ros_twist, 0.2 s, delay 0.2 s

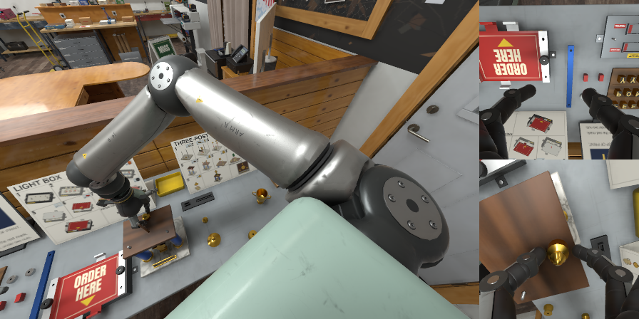R 524 75 196, -1 0 -100, 86 -51 -1, 30, tips 0 -25 145, 23 102 129, 0 23 147, -23 102 130. L 513 500 262, 0 0 -100, 33 94 0, 55, tips 0 37 144, 23 -102 129, 0 -36 147, -23 -103 129. Base. Camera 117 -46 786, 51 -42 -75, -63 -77 0

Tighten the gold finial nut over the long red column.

right_twist: {linear: {x: 0.000, y: 0.000, z: 0.000}, angular: {x: 0.00, y: 0.00, z: 0.00}}
right_gripper: {position: 0.009}
right_thumb: {thumb_x: 0.000, thumb_y: -0.002, thumb_z: -0.002}
right_index: {index_x: 0.000, index_y: 0.000, index_z: 0.000}
right_middle: {middle_x: 0.000, middle_y: -0.015, middle_z: -0.002}
right_ring: {ring_x: 0.000, ring_y: 0.000, ring_z: 0.000}
left_twist: {linear: {x: 0.000, y: 0.000, z: 0.000}, angular: {x: 0.00, y: 0.00, z: 0.00}}
left_gripper: {position: 0.056}
left_thumb: {thumb_x: 0.000, thumb_y: 0.000, thumb_z: 0.000}
left_index: {index_x: 0.000, index_y: 0.000, index_z: 0.000}
left_middle: {middle_x: 0.000, middle_y: 0.000, middle_z: 0.000}
left_ring: {ring_x: 0.000, ring_y: 0.000, ring_z: 0.000}
cmd_vel: {linear: {x: 0.000, y: 0.000}, angular: {z: 0.00}}
